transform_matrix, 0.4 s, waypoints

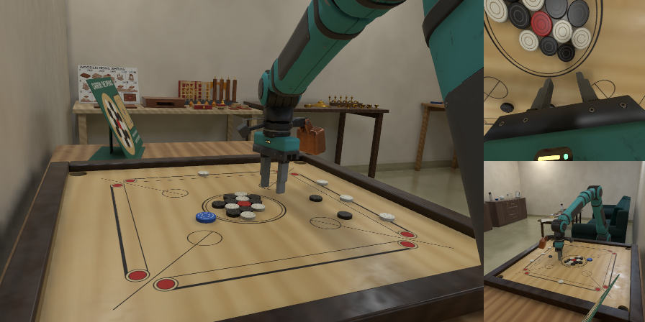R 868 -146 33, 0 0 -100, 96 29 0, 45. Base. Camera 107 215 289, 91 -34 -23, -33 -94 5
matrix: -0.293 0.956 -0.003 0.868 0.956 0.293 0.005 -0.146 0.005 -0.001 -1.000 0.033; gripper: 0.045
base: 0.000 0.000 0.000

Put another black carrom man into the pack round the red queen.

matrix: -0.292 0.956 -0.003 0.839 0.956 0.292 0.004 -0.252 0.005 -0.002 -1.000 0.030
